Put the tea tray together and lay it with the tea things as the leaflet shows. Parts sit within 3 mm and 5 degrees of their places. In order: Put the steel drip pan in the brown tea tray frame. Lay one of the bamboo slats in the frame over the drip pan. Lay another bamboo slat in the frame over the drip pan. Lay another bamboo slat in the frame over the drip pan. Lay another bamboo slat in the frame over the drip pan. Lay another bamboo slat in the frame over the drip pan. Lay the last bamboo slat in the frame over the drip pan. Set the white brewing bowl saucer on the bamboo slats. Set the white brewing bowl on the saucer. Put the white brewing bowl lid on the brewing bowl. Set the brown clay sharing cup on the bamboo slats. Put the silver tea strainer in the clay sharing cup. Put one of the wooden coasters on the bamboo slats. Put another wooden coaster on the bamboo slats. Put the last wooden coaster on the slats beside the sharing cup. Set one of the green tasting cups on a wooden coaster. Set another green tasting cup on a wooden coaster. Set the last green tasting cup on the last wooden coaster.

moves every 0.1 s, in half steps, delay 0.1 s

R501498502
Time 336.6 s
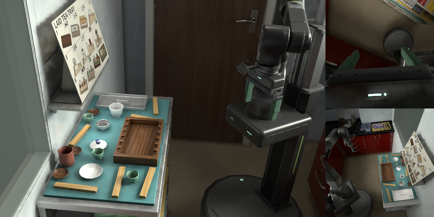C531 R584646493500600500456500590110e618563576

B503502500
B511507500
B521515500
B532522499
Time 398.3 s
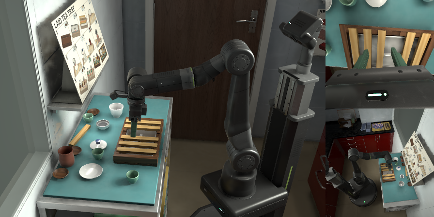C531 R475709554488599494490505599076e569623542

R416498571499476517500
R418500569499476517500
R418504569499476517500
R418508569499476519500
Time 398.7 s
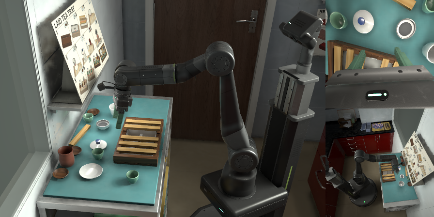C531 R454710571477597488469504595076e554627547

R424516563499478517500
R436522553500480515500
R460526534501486512500
R485524513502492508500
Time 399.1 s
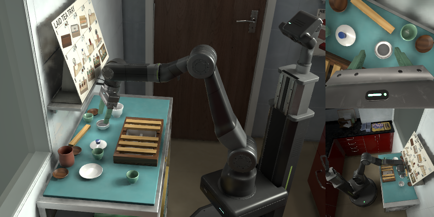C531 R443715581470594485456501590076e542633554

R499514502501498504500
R502504499
hold
hold
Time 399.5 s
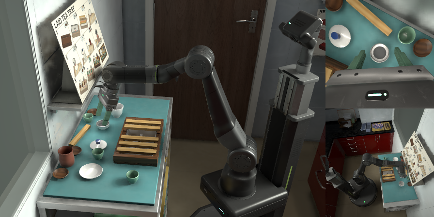C531 R442716581469594485456500590076e542633554

hold
hold
R504508499
R504520499
R504524499
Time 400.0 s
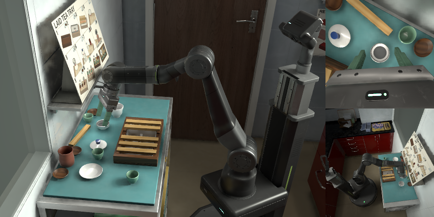C531 R443718581469594485456500590076e542633554

R504522499
R502514499
R502508499
hold
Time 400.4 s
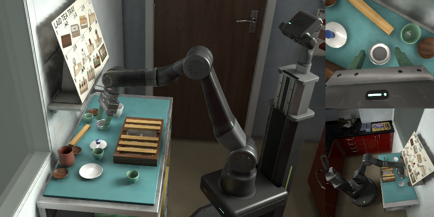C531 R443722581469594485456500590076e540634554

hold
R502498499501500502460
R502498499501500502460
R502498499500500500460
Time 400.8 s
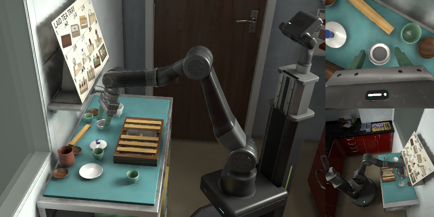C531 R443722581469594485456500590074e541634554

R501498498500500500460
R501498498500500500460
R502498499500500500490
R502498499500500500490
R502498499500500500490
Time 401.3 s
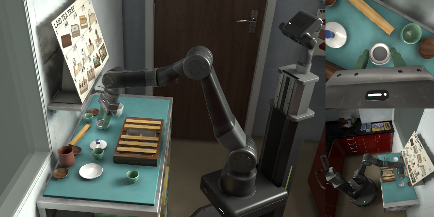C531 R443722581469594485456500590056e541634554

hold
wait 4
R504490499
R504480499500502500500
R512468497500510500500
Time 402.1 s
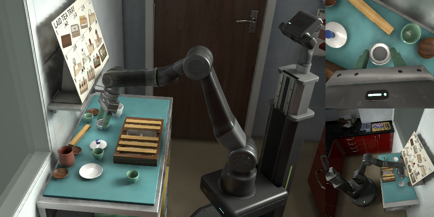C531 R443721581469594485457500590056e541634554

R519462495500518500500
R531468491500522500500
R536480488500520500500
R526496491500514500500
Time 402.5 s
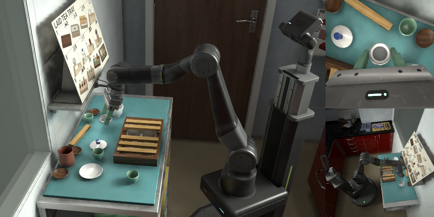C531 R448715579467594490470500595056e549630551

R513506496500510500500
R506506498
hold
hold
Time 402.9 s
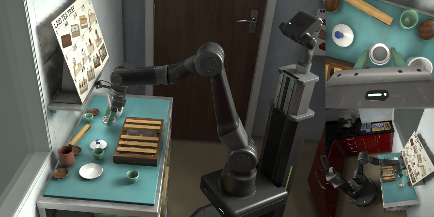C531 R450716579467594491474500597056e550629551

hold
R502522499
R502540499
R502534499
R504514499
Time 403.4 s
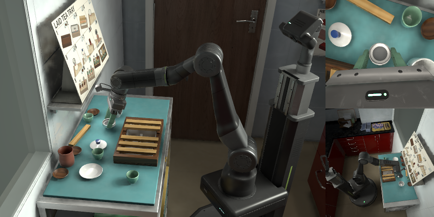C531 R450721579467594491474500597056e548630551

R504504499
R502502499
hold
hold
R502502499500500500516
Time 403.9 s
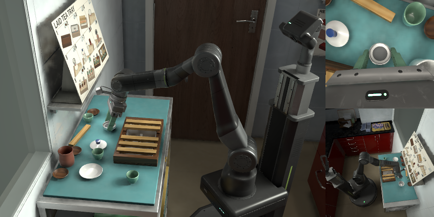C531 R450722579467594491474501597056e548630551

hold
hold
hold
hold
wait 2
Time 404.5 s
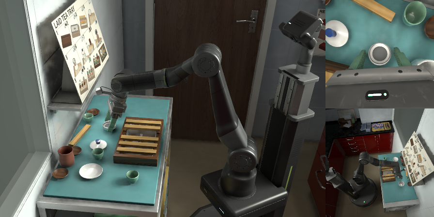C531 R450723579467594491474500597072e548630551

hold
hold
hold
R501496498
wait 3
R502486499
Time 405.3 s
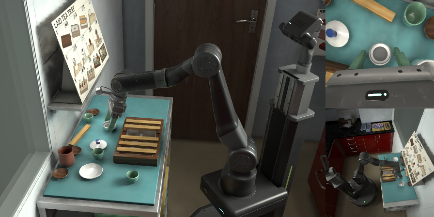C531 R450723579467594491474500597072e548630551

R502474499501502502500
R499464498500508506500
R493462498498516509500
R481468497497522513500
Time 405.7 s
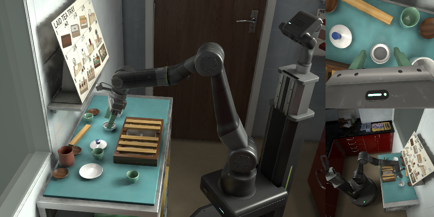C531 R449716579463593492480500598072e551628550

R470476496499526517468
R461484494499528517500
R457488493499528517500
R453494495501530518500
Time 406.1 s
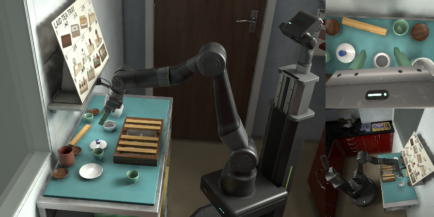C531 R441713578451587500501500600060e551628549

R448496494503530518500
R440500492503528518500
R431504492503526518500
R431514492502524516500
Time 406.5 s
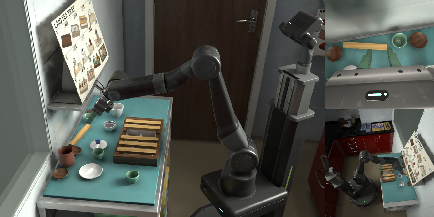C531 R428713577442581513522500598040e544631546

R435526491504518513500
R459530495502510508500
R484524496501504504500
R500510500
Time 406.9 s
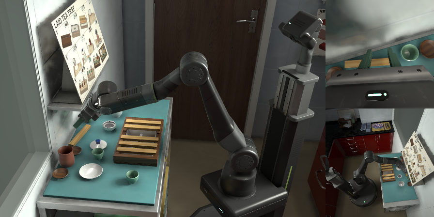C531 R418719575439577520531500595040e536636545

hold
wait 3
R504498501
hold
hold
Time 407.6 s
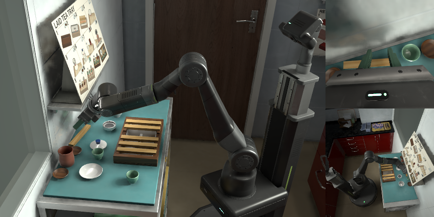C531 R418719576439577520531500595040e535636545

R502498499
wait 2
R502506499
R502514499
R504520499
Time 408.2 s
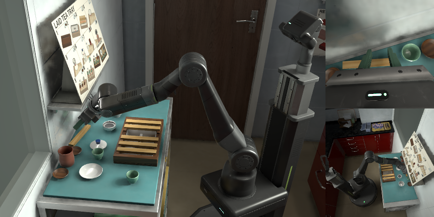C531 R418721576439577520531500595040e535637545

R504518499
R506510498
R508502498
R510498497500504500500
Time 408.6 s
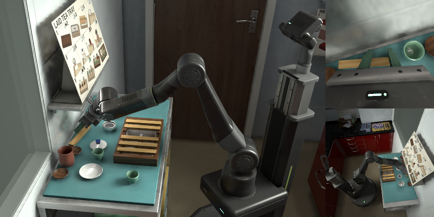C531 R419724576439577520531500595040e534637545

R512498497500510500500
R516498498499516498500
R524498495499522496500
R529500494496526495500
